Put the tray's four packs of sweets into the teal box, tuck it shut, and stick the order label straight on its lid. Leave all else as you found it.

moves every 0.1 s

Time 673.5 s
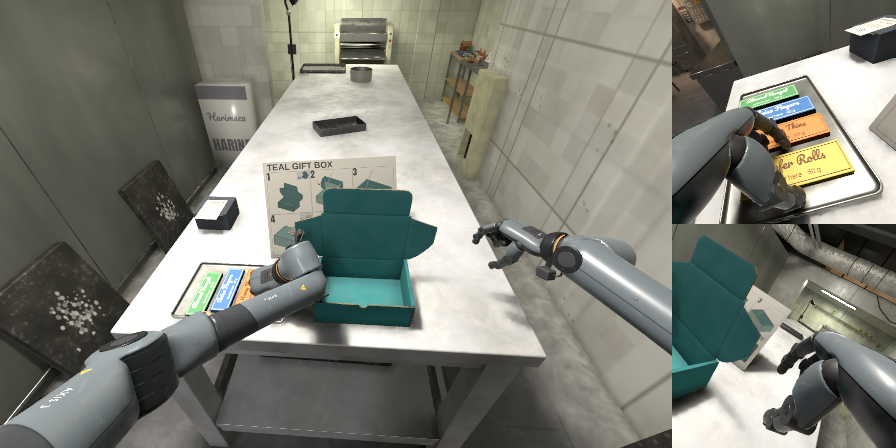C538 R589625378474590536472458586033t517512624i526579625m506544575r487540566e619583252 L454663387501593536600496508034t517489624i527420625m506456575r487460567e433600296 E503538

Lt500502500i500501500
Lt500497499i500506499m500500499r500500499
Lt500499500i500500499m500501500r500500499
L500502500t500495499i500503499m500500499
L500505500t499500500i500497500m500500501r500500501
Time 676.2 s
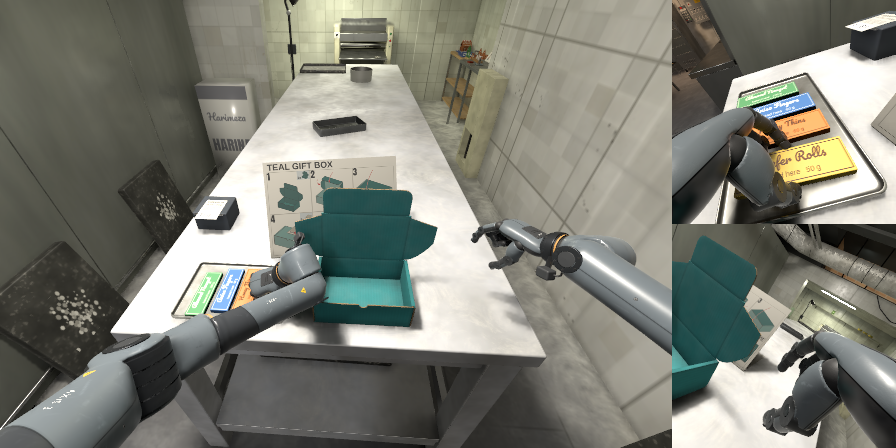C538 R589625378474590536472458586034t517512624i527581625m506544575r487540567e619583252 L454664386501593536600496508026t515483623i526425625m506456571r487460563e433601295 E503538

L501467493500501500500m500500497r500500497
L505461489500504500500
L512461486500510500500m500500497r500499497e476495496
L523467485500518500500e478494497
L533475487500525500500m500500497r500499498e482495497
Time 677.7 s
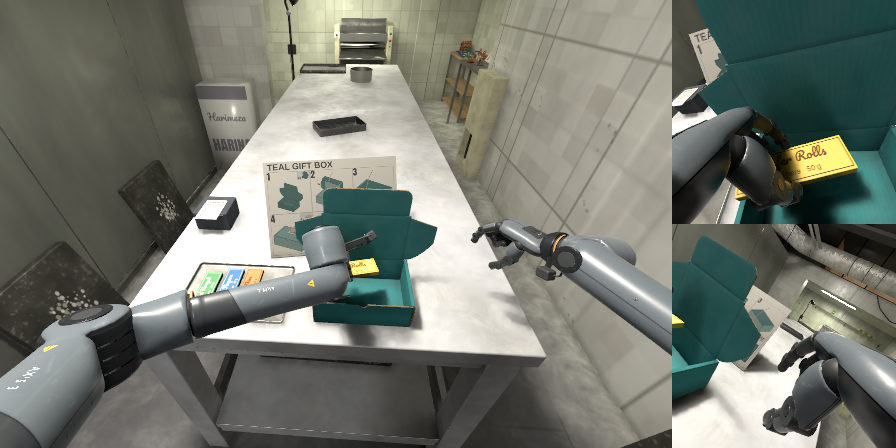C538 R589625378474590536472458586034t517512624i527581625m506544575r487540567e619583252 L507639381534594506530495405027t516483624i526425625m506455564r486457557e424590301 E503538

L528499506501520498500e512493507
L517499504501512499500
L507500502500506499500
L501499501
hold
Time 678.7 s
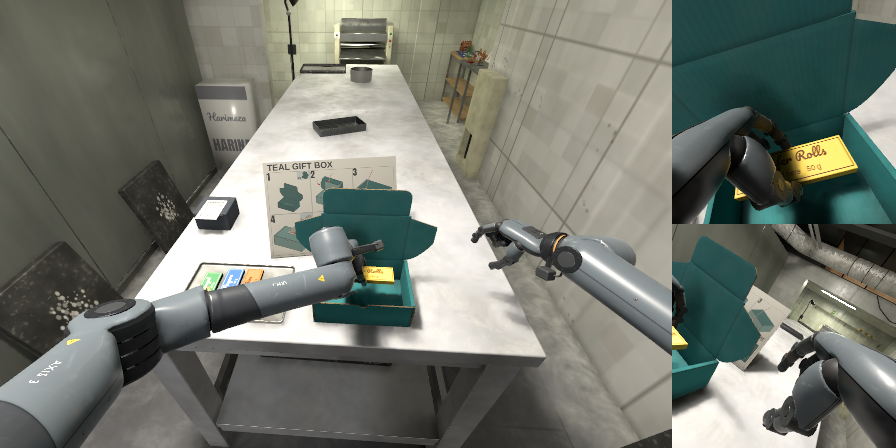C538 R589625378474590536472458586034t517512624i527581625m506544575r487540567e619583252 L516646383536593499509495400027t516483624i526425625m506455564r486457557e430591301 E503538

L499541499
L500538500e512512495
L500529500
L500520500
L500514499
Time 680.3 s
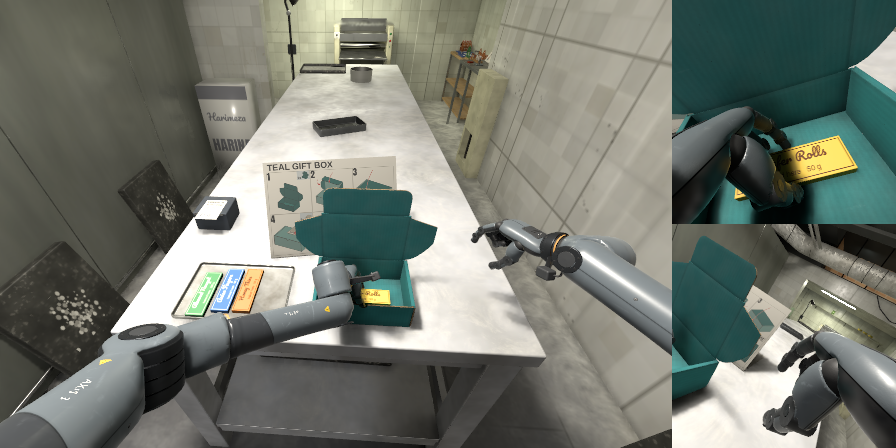C538 R589625378474590536472458586034t517512624i527581625m506544575r487540567e619583252 L516666383536593499509495400030t516486624i526423625m506455564r486457557e436598298 E503538

Lt500504500i500496500m500500502r500501502
Lm500501505r500501505
Lt501502500m500502507r500501505
Lt501500500m500501507r500501506
L500499500m500500506r500501505
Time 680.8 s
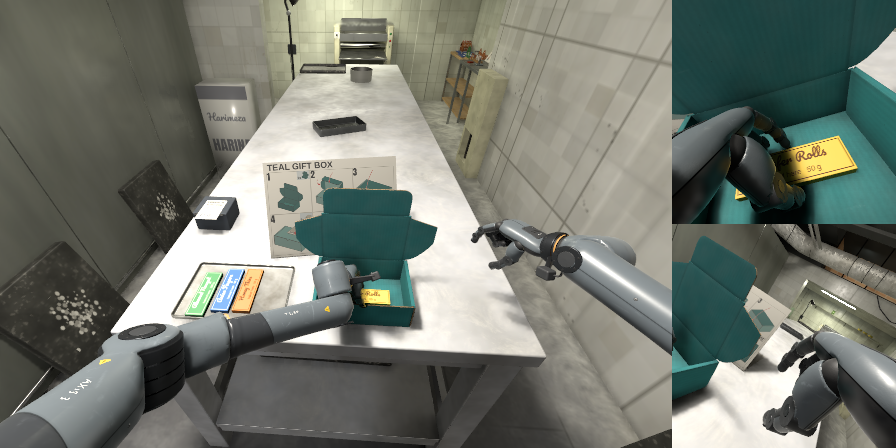C538 R589625378474590536472458586034t517512624i527581625m506544575r487540567e619583252 L516666383536593499509495400034t516489624i527419625m506457570r487459561e436598298 E503538

L500494500r500501504
L500486500
L500472500r500500501
L499460500500499499500e484485507
L493454499500496499500e480483506
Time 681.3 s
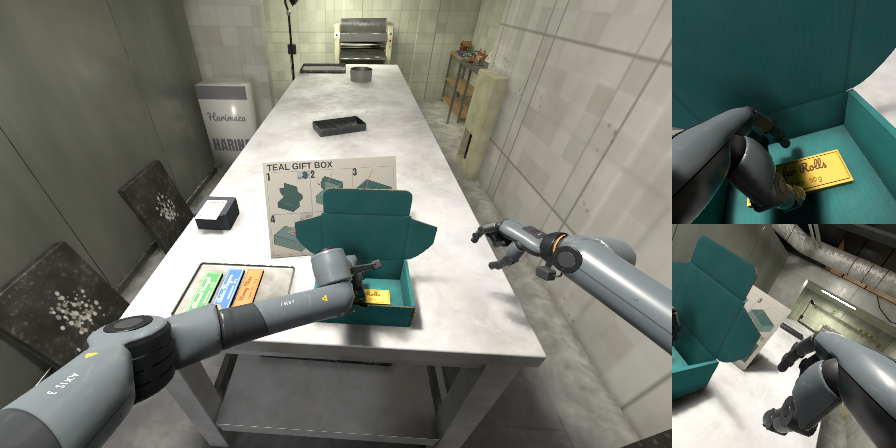C538 R589625378474590536472458586034t517512624i527581625m506544575r487540567e619583252 L516655383537593499509496401034t517489624i527419625m506456574r487460566e432594300 E503538

L485456497499492499500e478487502
L471467495499483499500e474495495
L457482492500475499500e473503489
L447491490500469500500e474507485
L442496489499466500500e477508484
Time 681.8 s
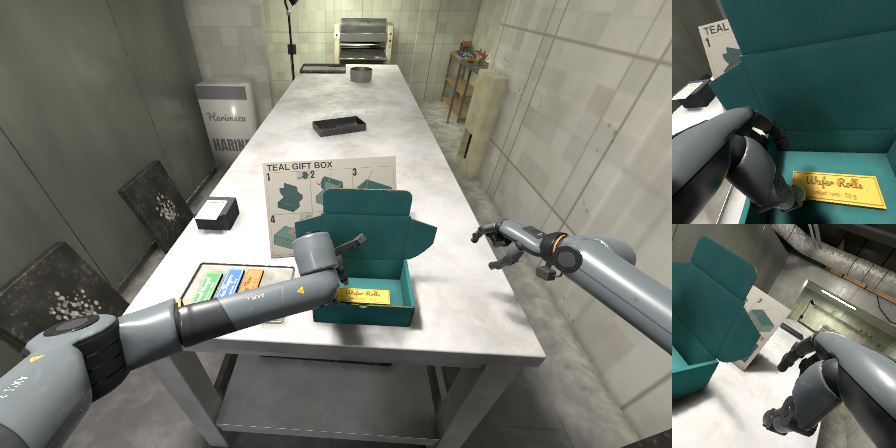C538 R589625378474590536472458586034t517512624i527581625m506544575r487540567e619583252 L498640380537592513544495410034t517489624i527419625m506456574r487460566e418593296 E503538

L440499490499465500500e481508485
L441501493500465501500e487508487
L443505499500465501500e494507491
L443511506499464501500e501507496
L443516512499464501500e507506500
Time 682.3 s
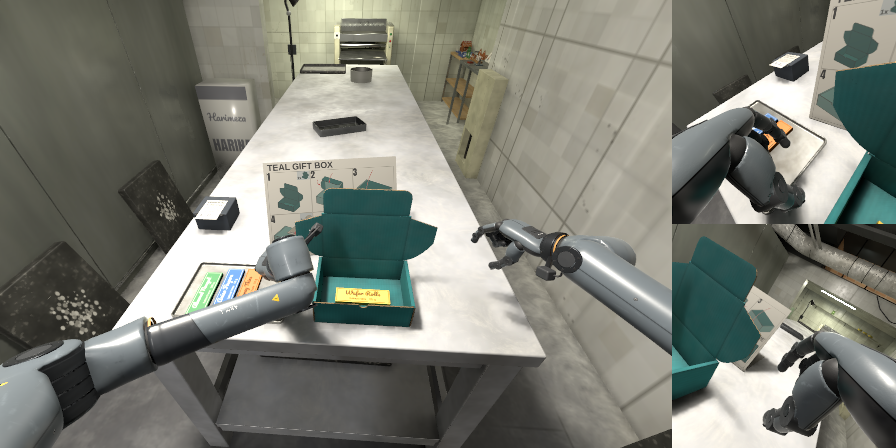C538 R589625378474590536472458586034t517512624i527581625m506544575r487540567e619583252 L469640379524592531586494449034t517489624i527419625m506456574r487460566e412597291 E503538

L445519516499466501500e513505504
L450521516500469501500e516504506
L459523513500474501500e517503507
L473521508500482501500
L485516504500490501500
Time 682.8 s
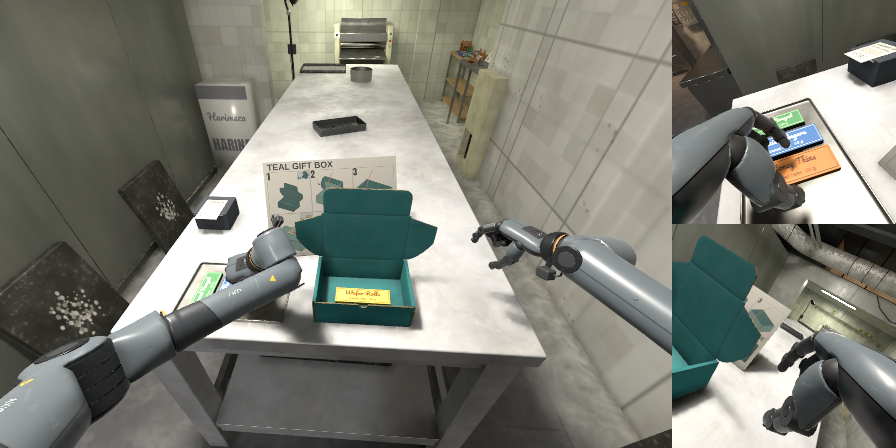C538 R589625378474590536472458586034t517512624i527581625m506544575r487540567e619583252 L442652387503592538600494504034t517489624i527419625m506456574r487460566e419598293 E503538

L494509501
hold
hold
hold
L499508500
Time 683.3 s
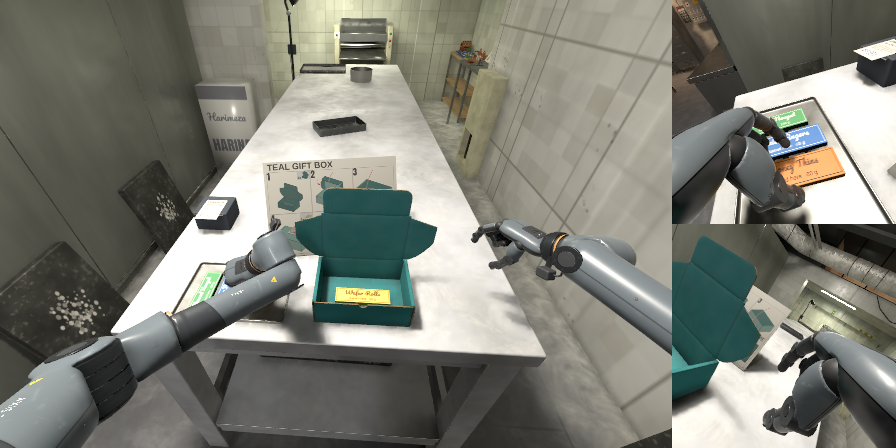C538 R589625378474590536472458586034t517512624i527581625m506544575r487540567e619583252 L441654387502592538600495508034t517489624i527419625m506456574r487460566e420599293 E503538

L498515500
L498518500
L498518500
L500516499
L500512499
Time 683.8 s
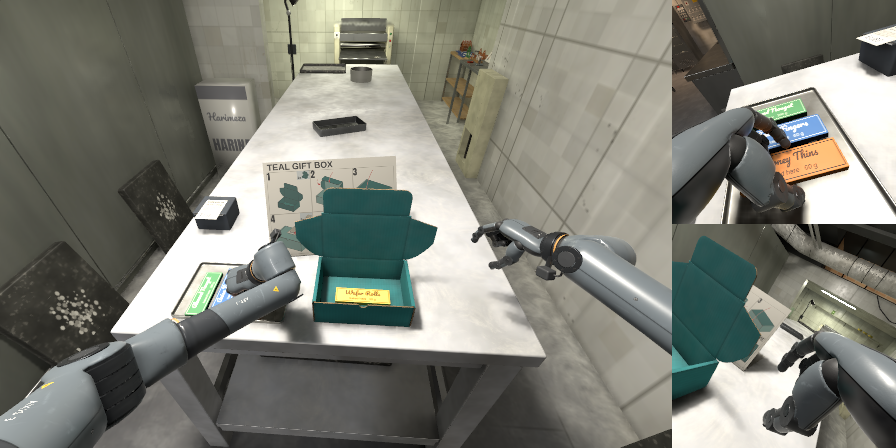C538 R589625378474590536472458586034t517512624i527581625m506544575r487540567e619583252 L440663387502592538600495508034t517489624i527419625m506456574r487460566e423601292 E503538

L501507499
L503503500
L505502499
L506501499
L507502500
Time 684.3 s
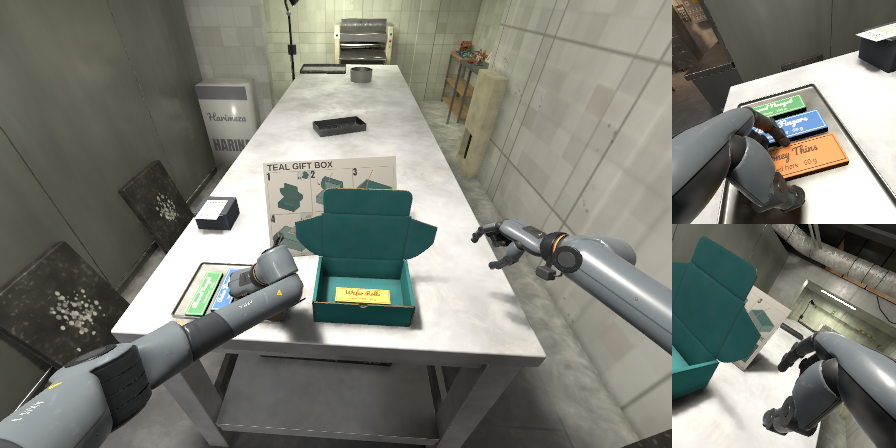C538 R589625378474590536472458586034t517512624i527581625m506544575r487540567e619583252 L441664387501592538600496508035t517489624i527417625m506456574r487460566e425602293 E503538

L506501500500500499500i500502500
L502501500i500503500
L498501500
L496501500i500503500
L495502500i500503500
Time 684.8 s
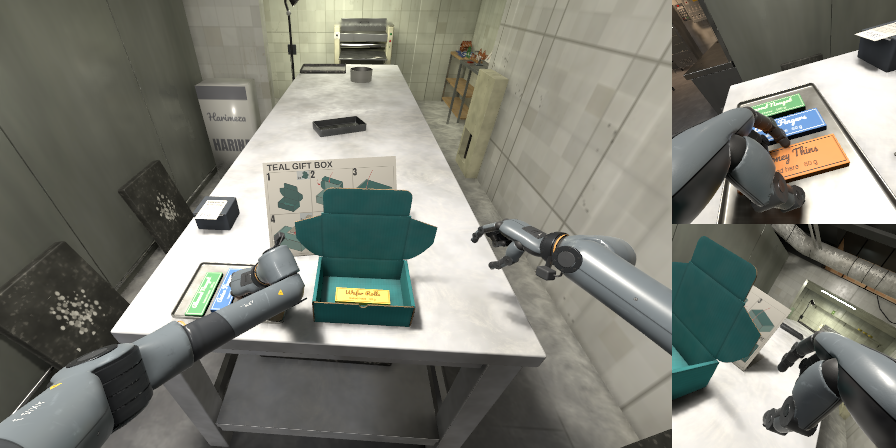C538 R589625378474590536472458586034t517512624i527581625m506544575r487540567e619583252 L442664387502592539600495508034t517489624i527419625m506456574r487460566e425602293 E503538

L496505500
L498507500
L500507500i500498501
hold
Li500497501
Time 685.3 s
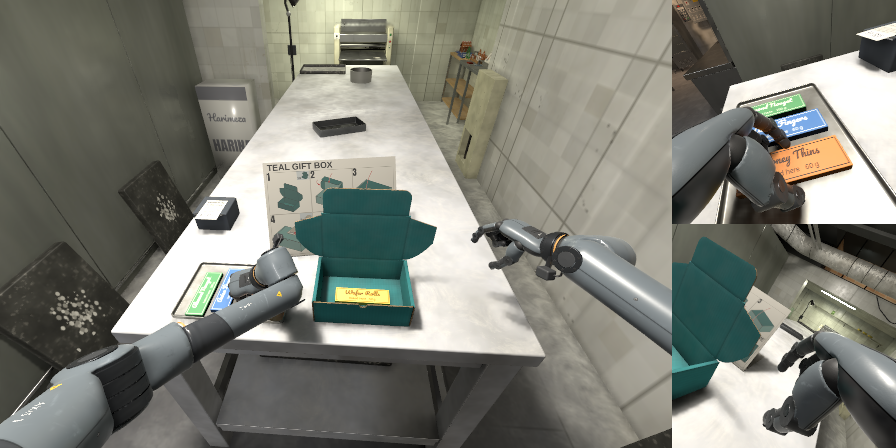C538 R589625378474590536472458586034t517512624i527581625m506544575r487540567e619583253 L441666387501592539600495508034t517489624i527420625m506456574r487460566e425602293 E503538

hold
hold
hold
Lt500495500i500505500
hold
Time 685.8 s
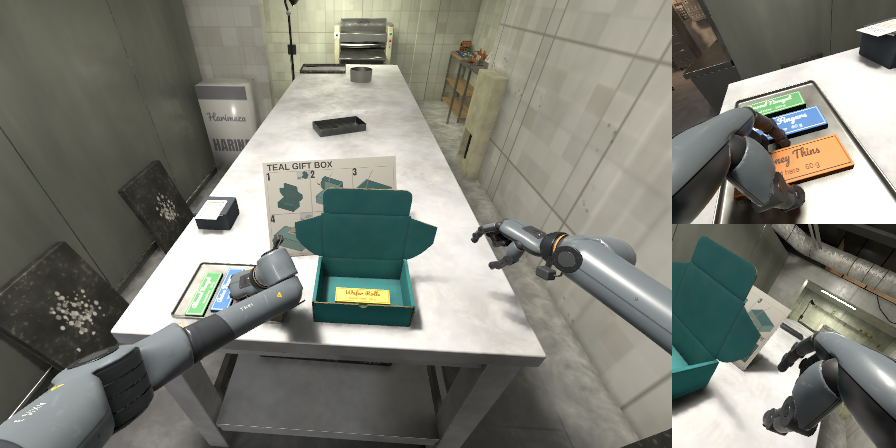C538 R589625378474590536472458586034t517512624i527581625m506544575r487540567e619583252 L441666387502592538600495508033t517488624i527420626m506456574r487460566e425602292 E503538

Li499505499
Lt500496500i500505499
Lt500498499i499505499
Lt501491499i499510499m500500498r500500498
Lt501485498i499516497m500500497r500500497
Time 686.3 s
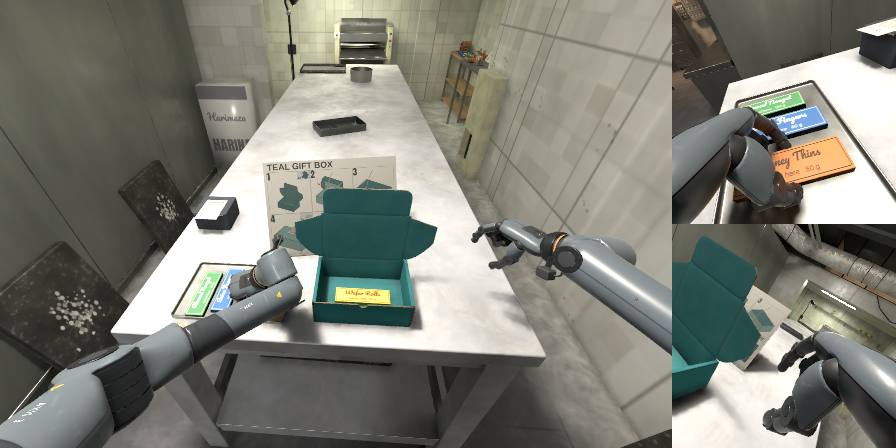C538 R589625378474590536472458586034t517512624i527581625m506544575r487540567e619583252 L441666387502592538600495508027t516485623i526425625m506456574r487460566e425602292 E503538

Lt502484498i499516497m500500497r500500497
L500497500t502482497i499517496m500500497r500500497
L499493500m500500497r500500497
L499484499m500500497r500500497e491494501
L500473498t503484497m500500497r500500497e486492501
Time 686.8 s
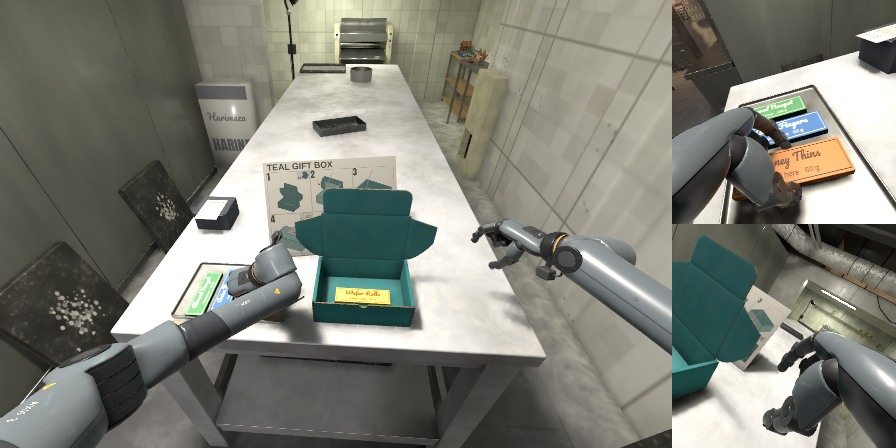C538 R589625378474590536472458586034t517512624i527581625m506544575r487540567e619583252 L441662387502592538600495508026t515484623i526426625m506456568r487460560e423601292 E503538

L503465495500502500500e484493499
L509462492500506500500m500500497r500499498e482494497
L520465489500513500500e483494496
L533472488500521500500e485495495
L543479487500527500500m500499498r500499498e488496496
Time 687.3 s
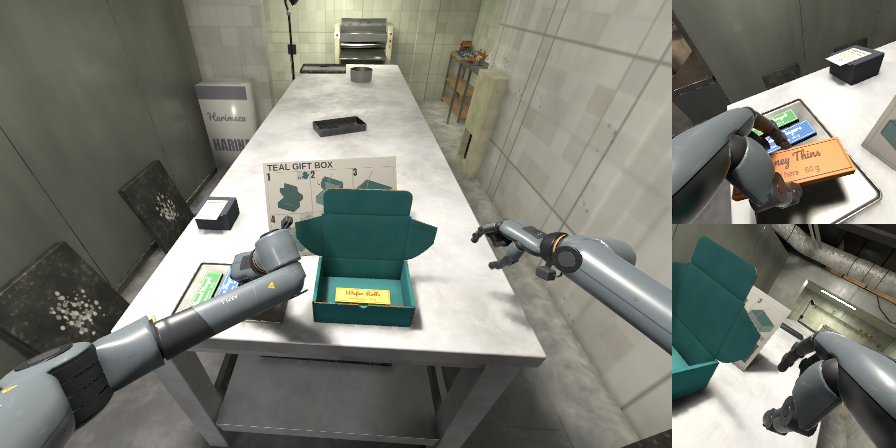C538 R589625378474590536472458586034t517512624i527581625m506544575r487540567e619583252 L452644382511592537598495483026t515484623i526426625m506456565r487459558e414598291 E503538

L549485487499530500500e491496498
L552488490500532500500e495495501
L553490494500533499500t504483497r500499500e498494504
L553493499500533499500e503494507
L554496505500533499500e509493511
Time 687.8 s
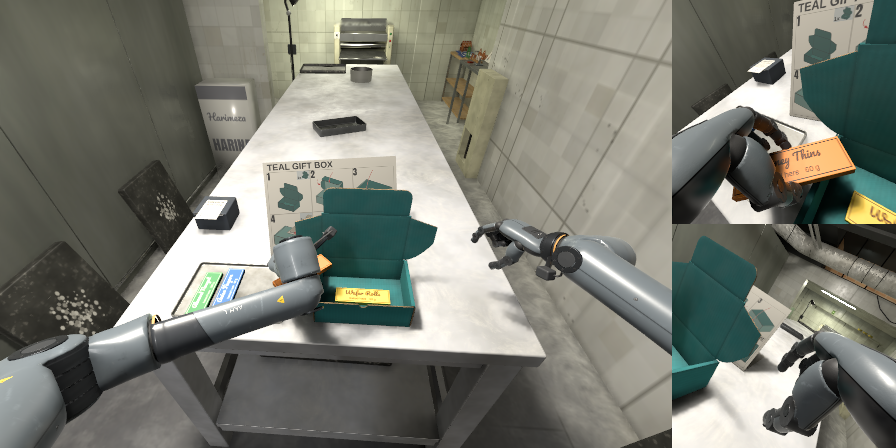C538 R589625378474590536472458586034t517512624i527581625m506544575r487540567e619583252 L481639378529592524572495431027t516484623i526426625m506455564r486457557e412595292 E503538

L555498509500533499500e514492513
L555499511500533499500e517491515
L554500510500532499500e520491515
L550499510500530499500e522490515
L541499509501525499500e521491513
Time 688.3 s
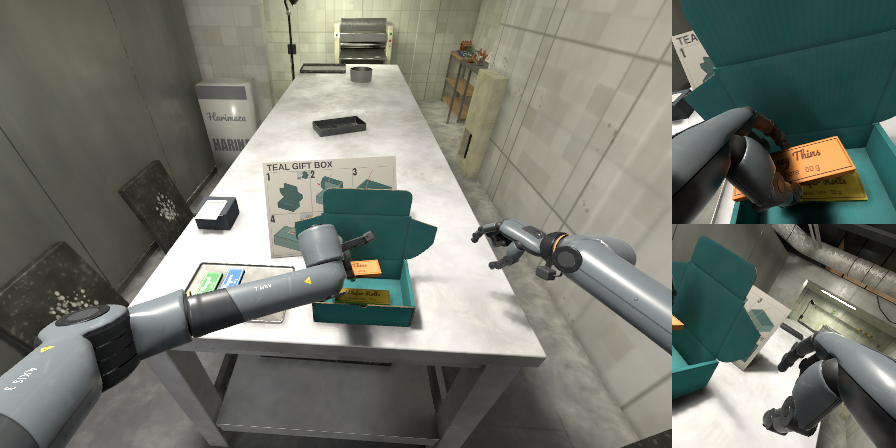C538 R589625378474590536472458586034t517512624i527581625m506544575r487540567e619583252 L507639381537593505526495404027t516484623i526426625m506455564r486457557e422590300 E503538

L529499507501518499500
L517499504500510499500
hold
hold
hold
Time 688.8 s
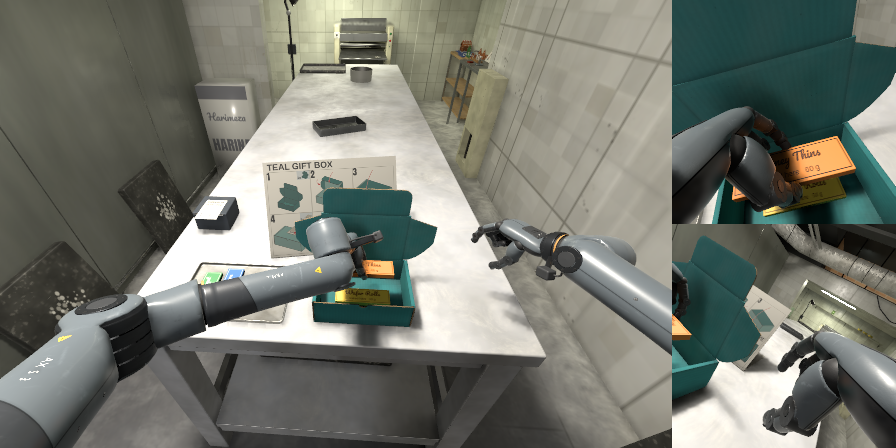C538 R589625378474590536472458586034t517512624i527581625m506544575r487540567e619583252 L516639383538592498509495401027t516484623i526426625m506455564r486457557e427588302 E503538

hold
L500507500
L500517500
L500528500
L500534500
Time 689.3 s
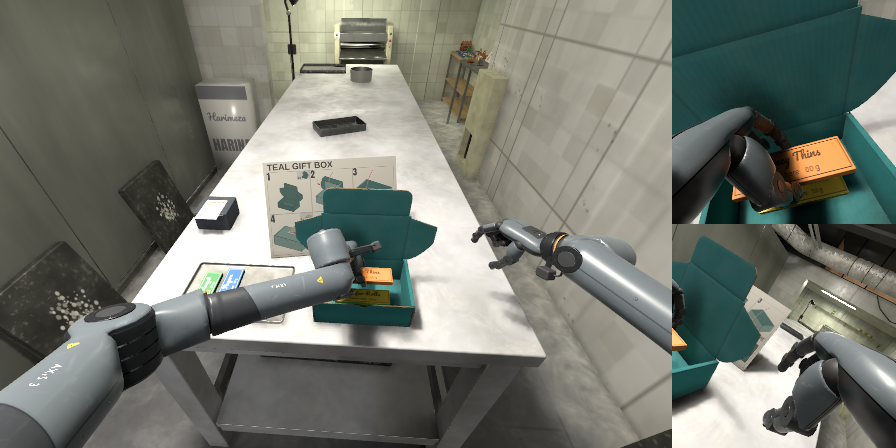C538 R589625378474590536472458586034t517512624i527581625m506544575r487540567e619583252 L516647383538592498509495401027t516484623i526426625m506455564r486457557e429591301 E503538

L500536500
L500533499e509510495
L500525499
L500518499
L500512499t504484498
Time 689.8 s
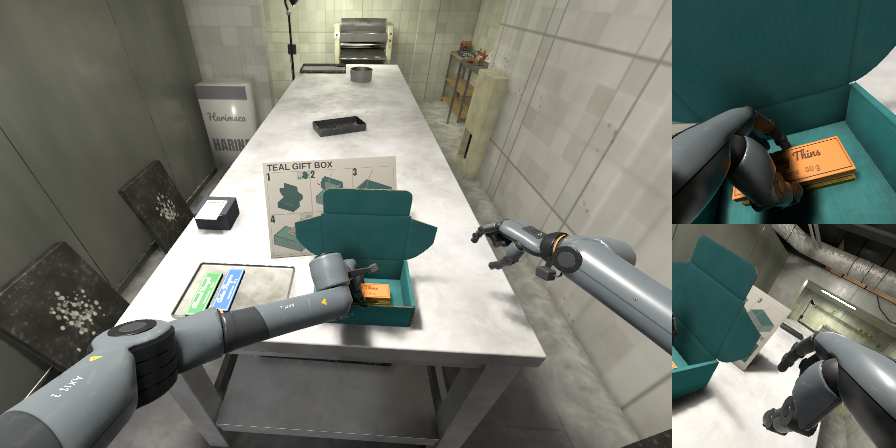C538 R589625378474590536472458586034t517512624i527581625m506544575r487540567e619583252 L516662383538592498509495401027t516484623i526426625m506455564r486457557e434597299 E503538

L500507500
hold
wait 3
Lt502487498i499512497
Lt501495500i500504500
Lt500501500i500499500
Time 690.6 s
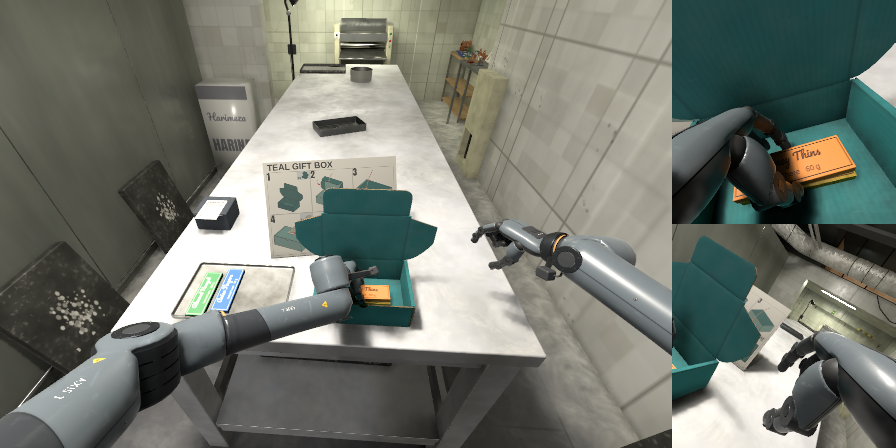C538 R589625378474590536472458586034t517512624i527581625m506544575r487540567e619583252 L516663383538592499509495401027t517484623i526425625m506455564r486457557e435597298 E503538

Lt500501500i500499500
Lt500502500i500499500
Lt500502500i500498500
Lt500505500i500495500m500500502r500501501
Lt500503500m500501506r500501505
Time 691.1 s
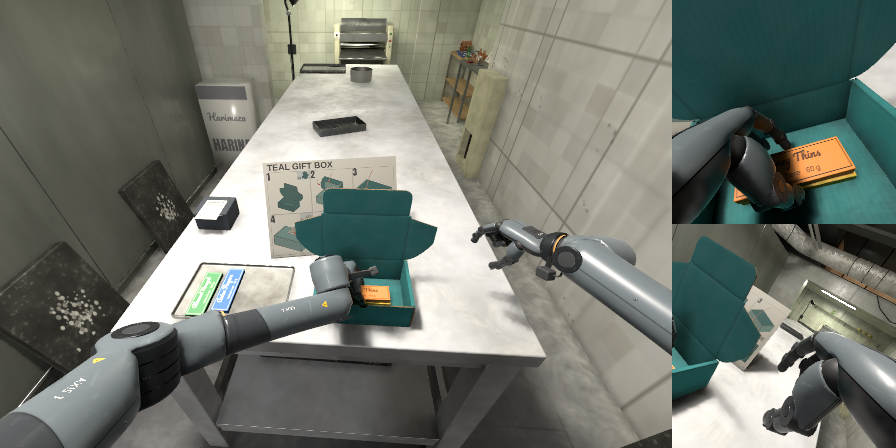C538 R589625378474590536472458586034t517512624i527581625m506544575r487540567e619583252 L516663383538592499509495401033t517488624i526422625m506455564r486457557e435597298 E503538

Lt500501500m500500506r500503507
Lm500500506r500502507
Lm500500505r500501505
L500495499m500501504
L499487499m500500503
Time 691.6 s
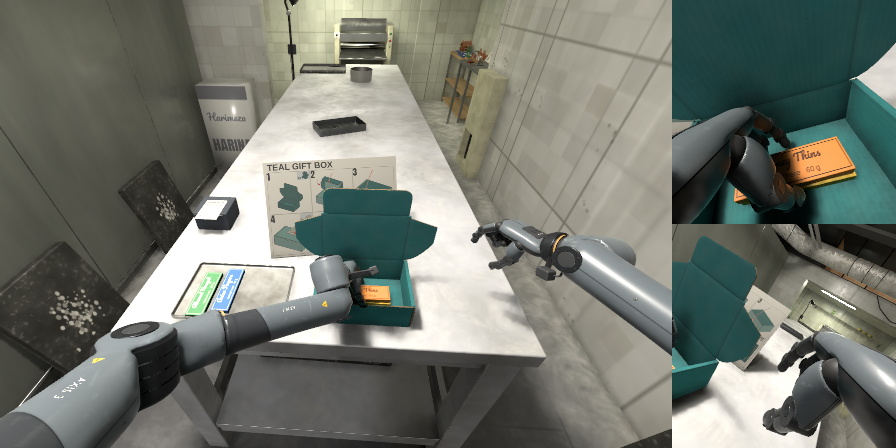C538 R589625378474590536472458586034t517512624i527581625m506544575r487540567e619583252 L516663383538592499509495401035t517489624i527419625m506456573r487460565e434597298 E503538

L499474500500500499500r500500501
L498463500
L490459498500496499500e480486504
L480462496500491499500e474488500
L465473493500483499500e470496493
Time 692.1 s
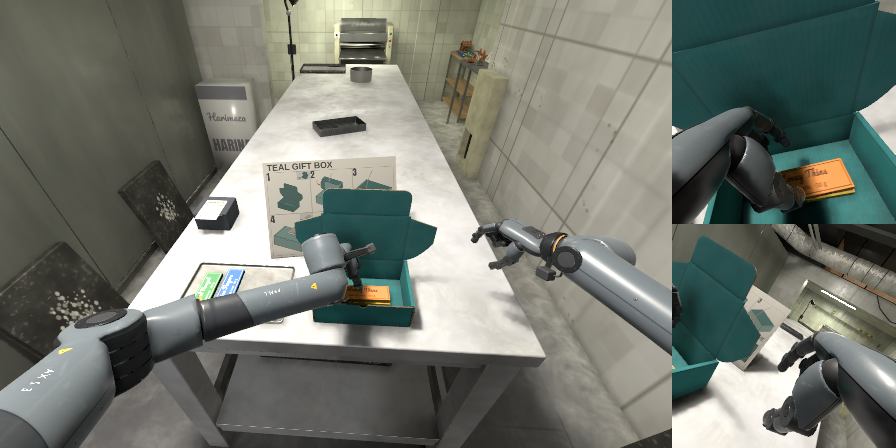C538 R589625378474590536472458586034t517512624i527581625m506544575r487540567e618583252 L513646383540592501513495401035t517489624i527419625m506456575r487460567e425592299 E503538

L452485490499477499500
L444493489499473500500
L441497489499471500500
L441499490500470500500e476504482
L441501493500470501500e480502485
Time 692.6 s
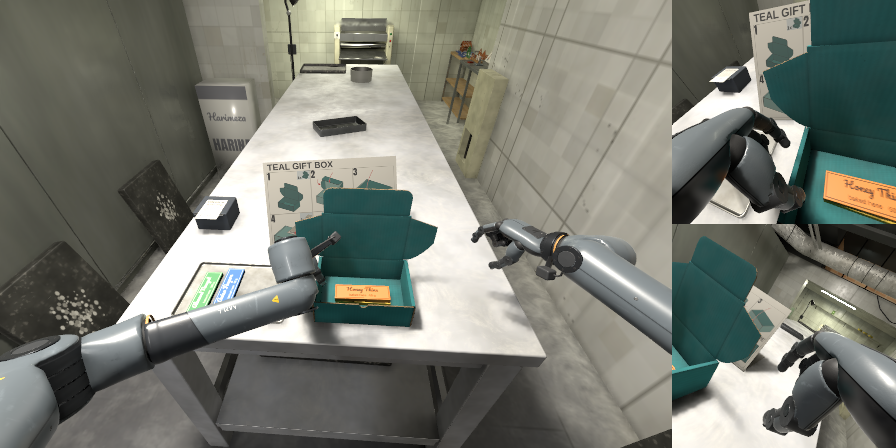C538 R589625378474590536472458586034t517512624i527581625m506544575r487540567e619583252 L483639378536591521560494420035t517489624i527419625m506456575r487460567e409594291 E503538

L441505499499470501500e487503488
L441509504499470501500e493505491
L442512509500470501500e498505494
L442514511500470501500e501504497
L442514512500470501500e504503500
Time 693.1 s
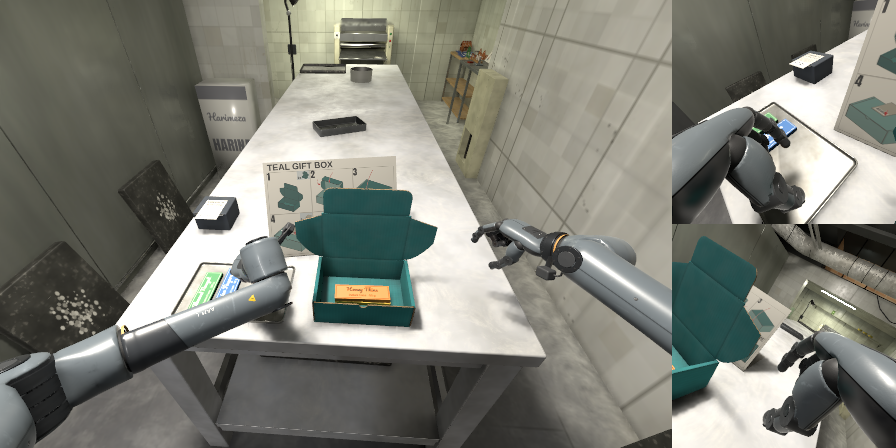C538 R589625378474590536472458586034t517512624i527581625m506544575r487540567e619583252 L451643381520591536593494464035t517489624i527419625m506456575r487460567e405596286 E503538

L444514511500471501500e507503503
L450516510500474500500e509503504
L459519508500479500500e511503506
L473518505500486501500
L486514503500493501500
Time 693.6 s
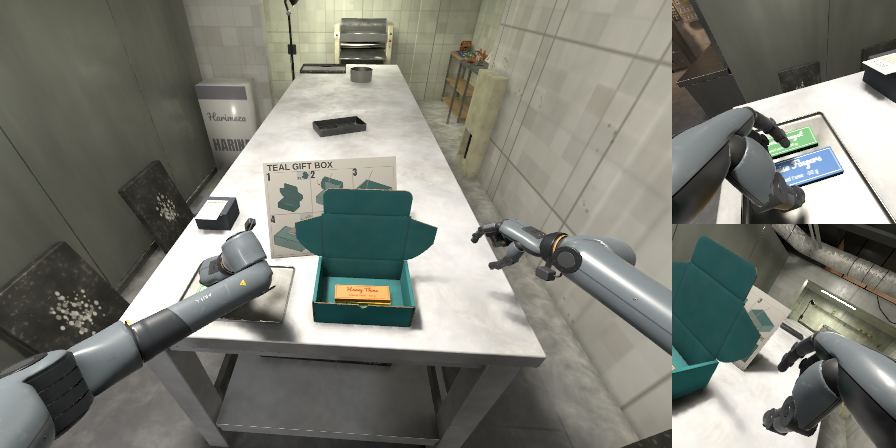C538 R589625378474590536472458586034t517512624i527581625m506544575r487540567e619583252 L426652386503591541600494505035t517489624i527419625m506456575r487460567e410598288 E503538

L495507501500497500500
L499502500500499500500
hold
hold
L500508499
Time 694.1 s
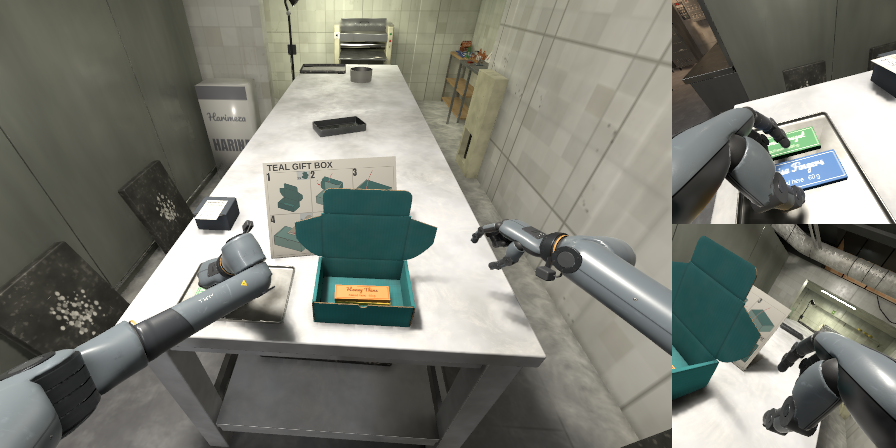C538 R589625378474590536472458586034t517512624i527581625m506544575r487540567e619583252 L425654387502591541600494508035t517489624i527419625m506456575r487460567e411598288 E503538

L500515499
L500518499
L500517500
L500516499
L500514499
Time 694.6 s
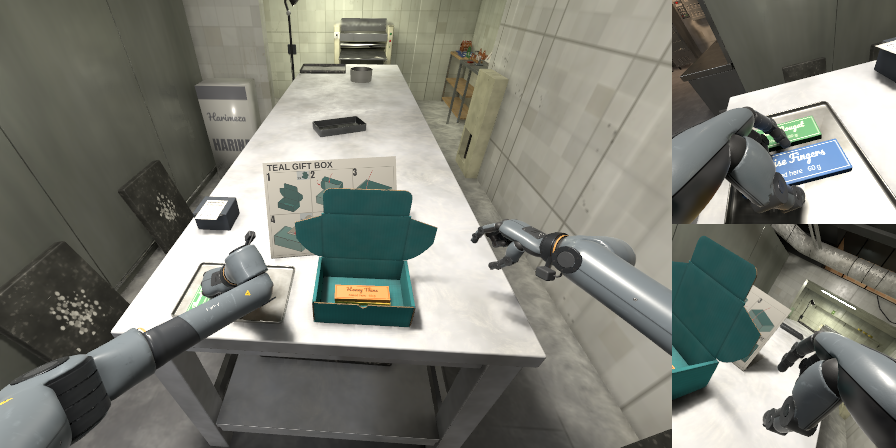C538 R589625378474590536472458586034t517512624i527581625m506544575r487540567e619583252 L425663387502591541600494508035t517489624i527419625m506456575r487460567e414601288 E503538

L501509500
L502504500
L504501500i500501500
L504500500
L504499500
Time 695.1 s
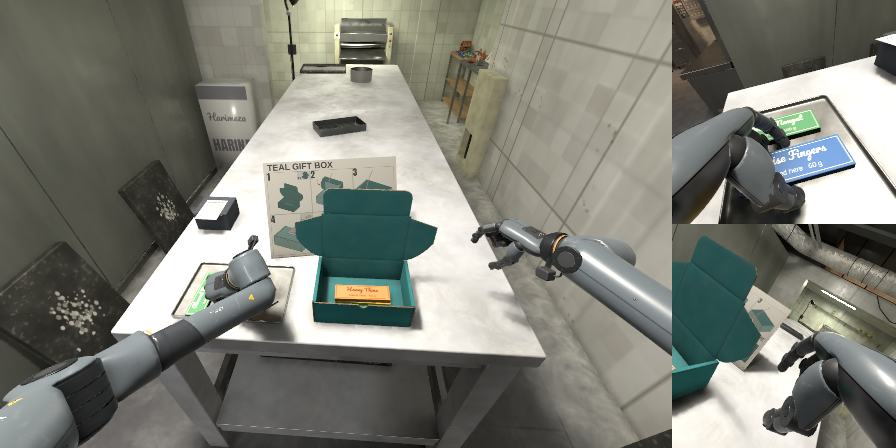C538 R589625378474590536472458586034t517512624i527581625m506544575r487540567e619583252 L426666387502591541600495508035t517489624i527418625m506456575r487460567e415602288 E503538

L504499499
L501499500
L498499500
L496500500
L496501500
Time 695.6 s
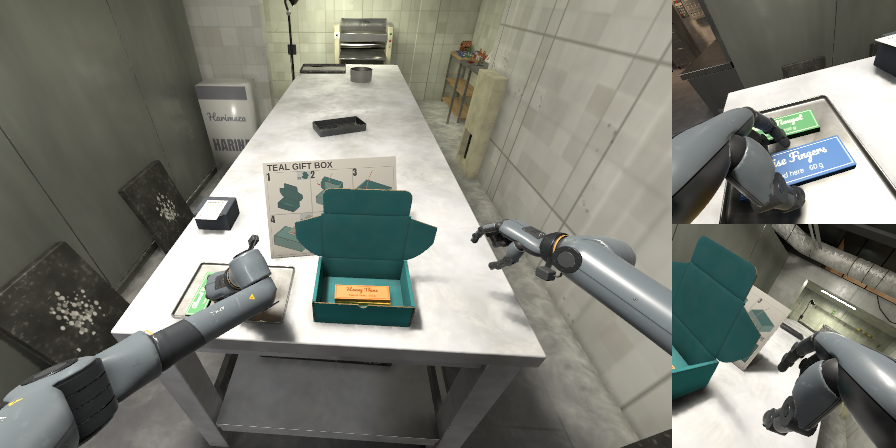C538 R589625378474590536472458586034t517512624i527581625m506544575r487540567e619583252 L426665387502591541600494508035t517489624i527419625m506456575r487460567e415602288 E503538

L497503500
L498504500
L500503500
L500501500
hold
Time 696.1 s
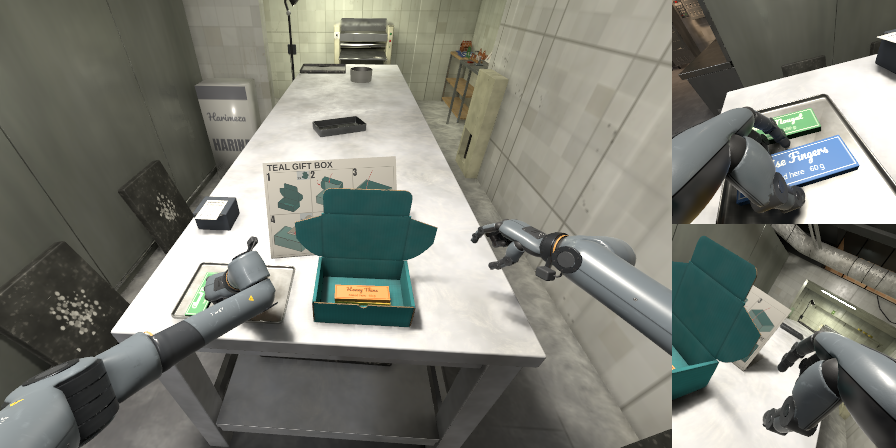C538 R589625378474590536472458586034t517512624i527581625m506544575r487540567e619583252 L425667387502591541600494508035t517489624i527419625m506456575r487460567e416602288 E503538

hold
Lt500496500i499505500
hold
Lt500496500i499505500
Lt500496500i499505500
Lt500501500
Lt501496500i500506499m500500499r500500499
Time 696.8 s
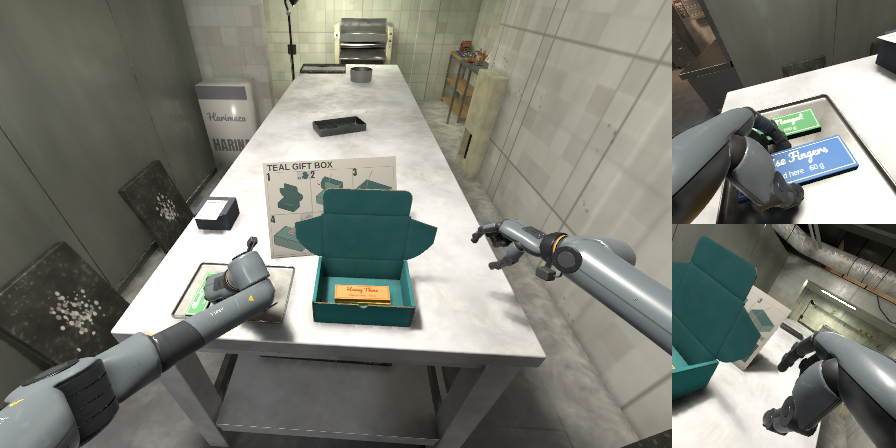C538 R589625378474590536472458586034t517512624i527581625m506544575r487540567e619583252 L425667387502591541600495508029t516487624i526425625m506456575r487460567e415602288 E503538

Lt501489499i499511498m500500497r500500497
Lt501483498i499514497
L500498500m500500497r500500497
L500493500t502482497i499516496m500500497r500500497e495496502
L500484500m500500497r500500497
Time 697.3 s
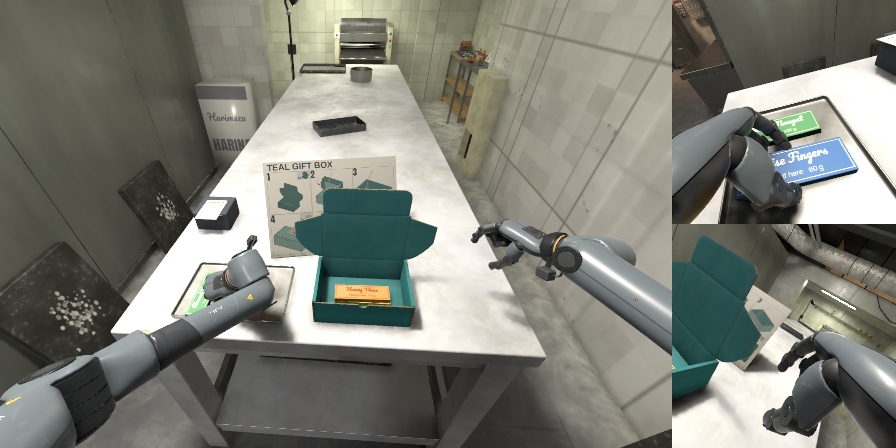C538 R589625378474590536472458586034t517512624i527581625m506544575r487540567e619583252 L425665387502591541600494508027t515484624i526426625m506456571r487460563e415601288 E503538

L500473500m500500497r500500497
L504465499500502500500i499517496m500500497r500500497
L510461497500505500500
L522465495500511500500m500500497r500499498
L535475493500518500500e488493497
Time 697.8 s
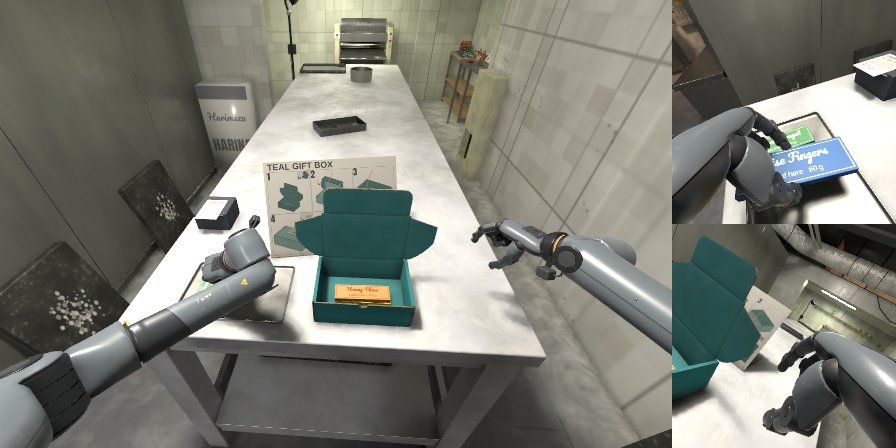C538 R589625378474590536472458586034t517512624i527581625m506544575r487540567e619583252 L430648385505591541600494499026t515484623i526426625m506456566r487460558e409598287 E503538

L546483491500523500500e490494497
L552488489500527500500m500499498r500499499e494497498
L554490489500528500500e496498498
L555491489500529499500e498497501
L555491491499529499500e501497504
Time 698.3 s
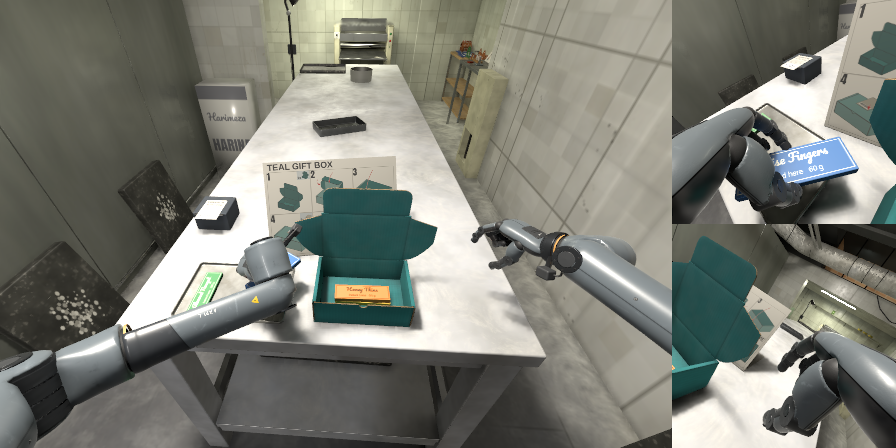C538 R589625378474590536472458586034t517512624i527581625m506544575r487540567e619583252 L458641380523591534588495453027t515484623i526426625m506455563r487458557e405596287 E503538

L555492493499528499500e505497507
L556494498500528499500e510496510
L556496504501529499500t504484497r500499499e515495514
L556499508500529499500e519495516
L557500510500528499500e524494518
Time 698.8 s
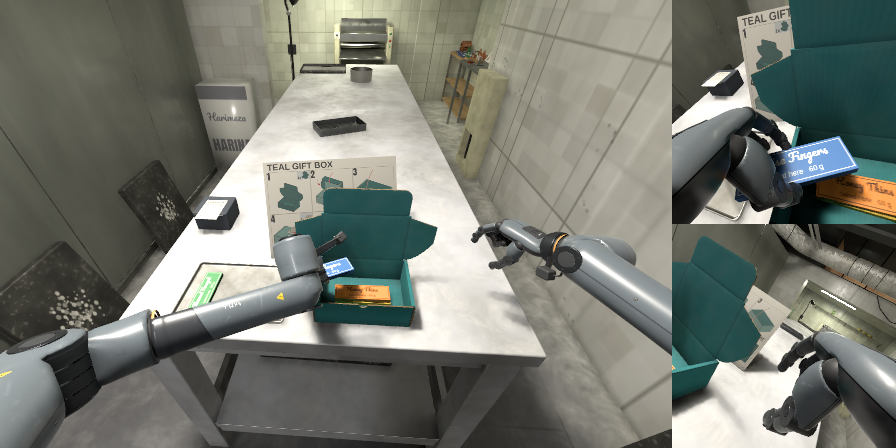C538 R589625378474590536472458586034t517512624i527581625m506544575r487540567e619583252 L492639379538591514547494412027t516484623i526426625m506455563r486457556e412594293 E503538

L555499511500527499500e526492519
L552499511500526500500e527491518
L542499509501521500500e525492515
L530499506501515499500
L517500503500509499500
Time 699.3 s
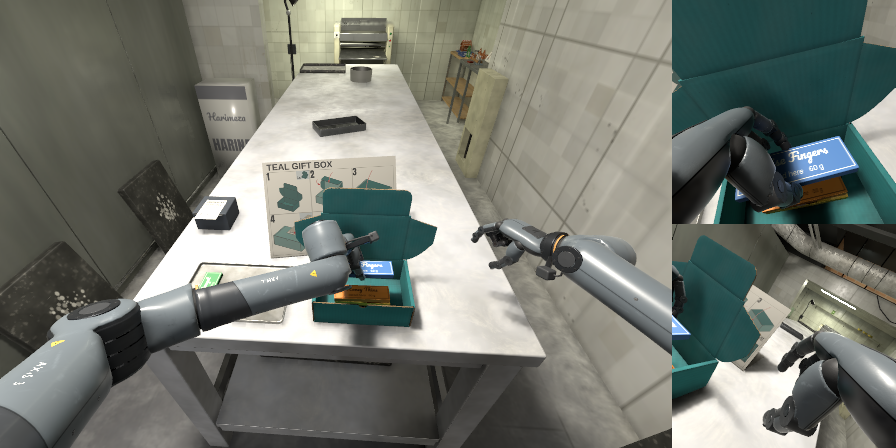C538 R589625378474590536472458586034t517512624i527581625m506544575r487540567e618583252 L514639382540592500511495401027t516484623i526426625m506455563r486457556e425589301 E503538

hold
L500499501
hold
hold
L500506500
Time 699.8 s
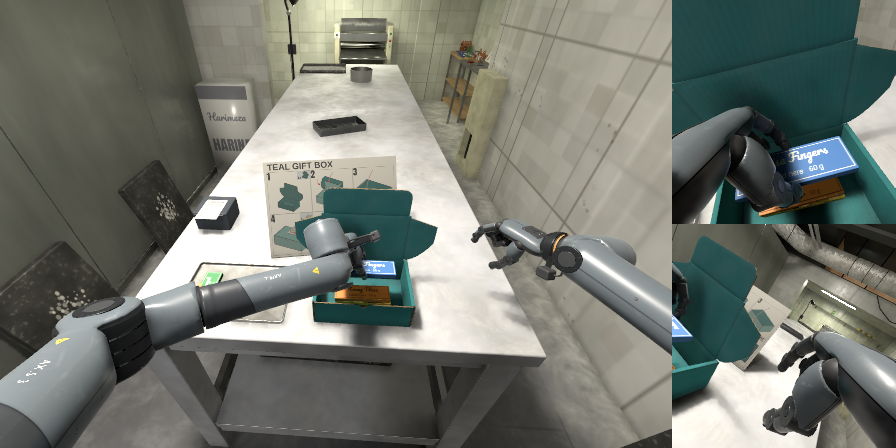C538 R589625378474590536472458586034t517512624i527581625m506544575r487540567e619583252 L516639383541591498508495401027t516484623i526426625m506455563r486457556e427589302 E503538

L500515500
L500525499
L500530499
L500531499
L499528500e507508496
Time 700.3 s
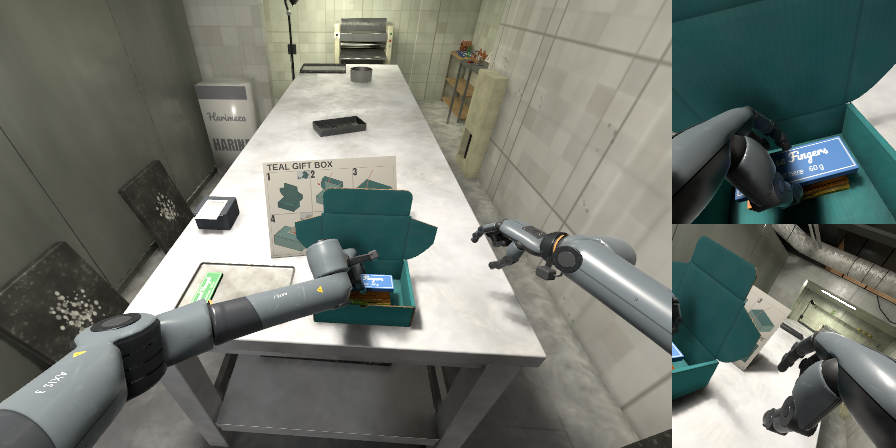C538 R589625378474590536472458586034t517512624i527581625m506544575r487540567e619583252 L516653383541591498508494401027t516484623i526426625m506455563r486457556e430594299 E503538

L500522500
L500515500t504483498
L500510499
L499505500
L499502500
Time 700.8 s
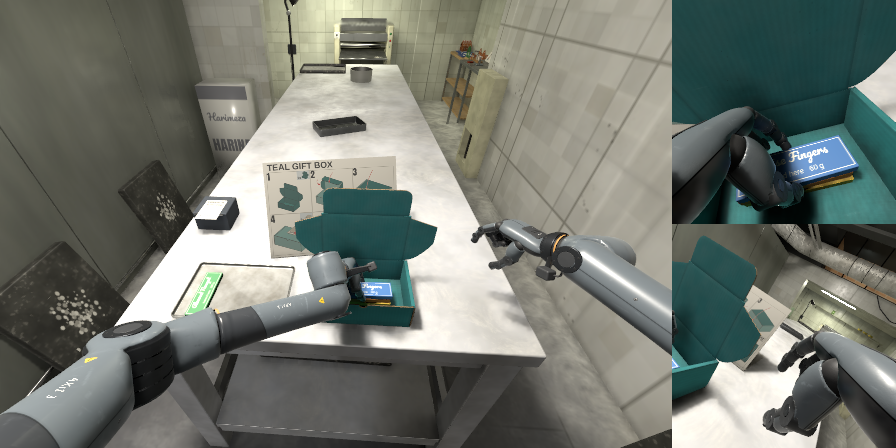C538 R589625378474590536472458586034t517512624i527581625m506544575r487540567e619583252 L516660383540591498509494401027t517484624i526426625m506455563r486457556e433597298 E503538

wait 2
Lt502488498i499512497
Lt501496500i500504500
L500500500t500501500i500499500
Lt500501500i500499500
Lt500502500i500498500
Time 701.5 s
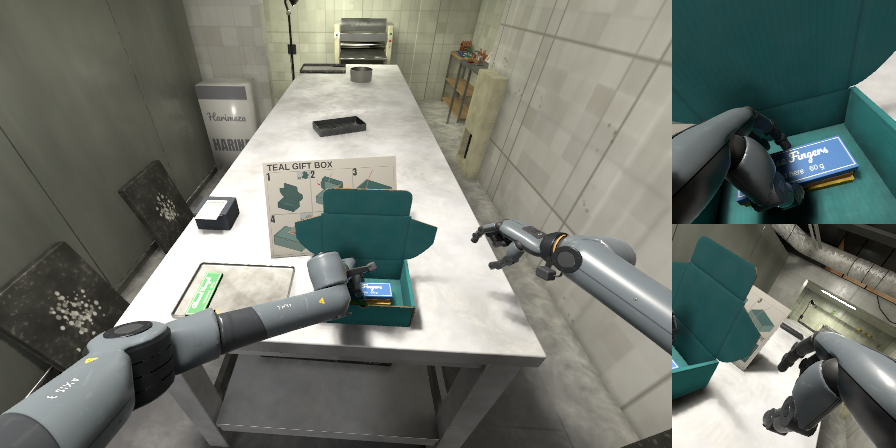C538 R589625378474590536472458586034t517512624i527581625m506544575r487540567e619583252 L516660383541591498509494401030t517486624i526424625m506455563r486457556e433597298 E503538

Lt500502500i500498500
Lt500504500i500495500m500501502r500501502
Lt500502500m500501505r500501505
Lm500500506r500501505
Lm500500506r500501505
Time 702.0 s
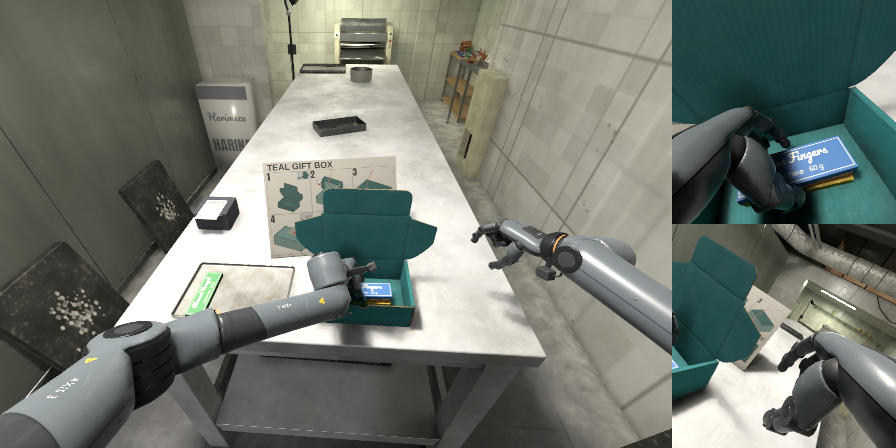C538 R589625378474590536472458586034t517512624i527581625m506544575r487540567e619583252 L516660383541591498509495401035t516489624i527419625m506455569r487458561e433597298 E503538

L500499500t500499500m500500506r500501505
L500494499m500501505r500501505
L499487499
L498475500500500499500
L496465500500498498500
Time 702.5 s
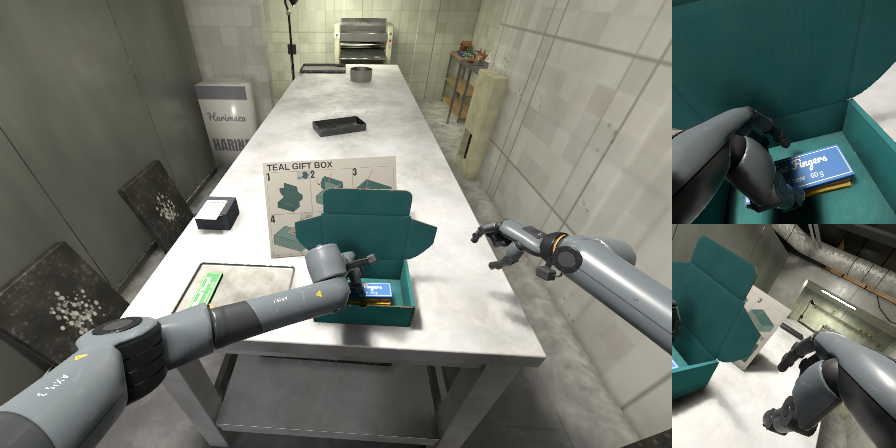C538 R589625378474590536472458586034t517512624i527581625m506544575r487540567e619583252 L515652383542591499509495401034t517488624i527419625m506456574r487460566e430595299 E503538

L486463498500494498500e478489501
L473469495500489499500e471491496
L458480492499483499500
L446490490499479500500
L441496489500476500500
